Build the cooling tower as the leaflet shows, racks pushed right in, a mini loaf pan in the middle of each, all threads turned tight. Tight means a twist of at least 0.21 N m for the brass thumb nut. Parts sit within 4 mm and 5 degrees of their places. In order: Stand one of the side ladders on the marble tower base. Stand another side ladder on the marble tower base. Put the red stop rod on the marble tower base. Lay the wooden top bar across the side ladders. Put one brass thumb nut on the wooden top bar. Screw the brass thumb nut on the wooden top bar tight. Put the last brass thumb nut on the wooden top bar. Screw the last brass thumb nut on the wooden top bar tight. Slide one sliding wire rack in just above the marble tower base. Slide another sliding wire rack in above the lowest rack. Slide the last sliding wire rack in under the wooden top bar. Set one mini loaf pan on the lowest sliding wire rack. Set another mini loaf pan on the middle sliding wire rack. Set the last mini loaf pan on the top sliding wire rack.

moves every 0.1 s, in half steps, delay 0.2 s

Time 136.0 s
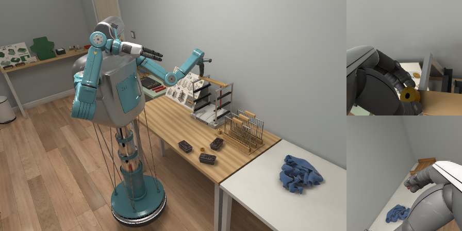C532 R469581511564549559568499427096t515488623i521606624m504606625e397619467 L540687700500600499479499402022t516475625i524439626m506437625e481668639

L498502500502614500500i499505498m500504499
L500502500500614500500t500491498
L500502500500614500500
L498502502500614500500
L498500502500614500500t499491498
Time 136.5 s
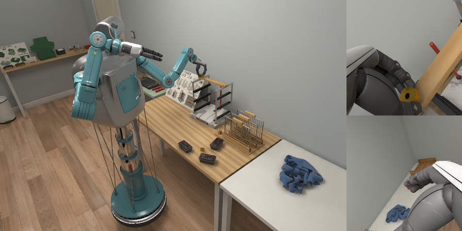C532 R469581511564549559569499427096t515488623i521606624m504606625e397619467 L540687700500600500405500469021t516475624i524440626m507438625e474677651

L500500502498592500500
L500500502498548500500
L500502500498516500500
L500502500
hold
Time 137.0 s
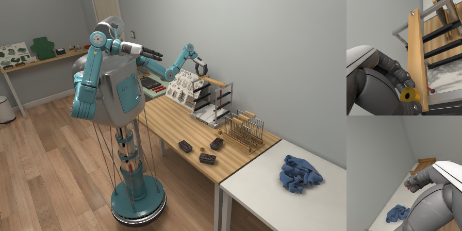C532 R469581511564549559568499427096t515488623i521606624m504606625e397619467 L540687700500600500408500540021t516475624i524440625m507438625e475672670

Lt499494499i500503499m500502499
Lt500499500i500501500m500501500
Lt500501500i500499500m500499500
Lt500501500i500498500m500498500
Lt500502500i500498500m500497500
Lt500502500i500497500m500497500
Lt500504500i500496500m500496500
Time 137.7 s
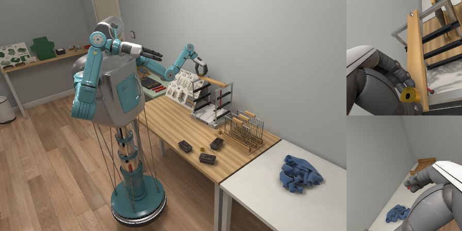C532 R469581511564549559568499427096t515488623i521606624m504606625e397619467 L540687700500600500409500541025t516477625i524438626m507436625e475672670

hold
Lt499500500i500494500m500496500
Lt499497500
L500500500500486500500t499496500
L500500500500444500500e496520454
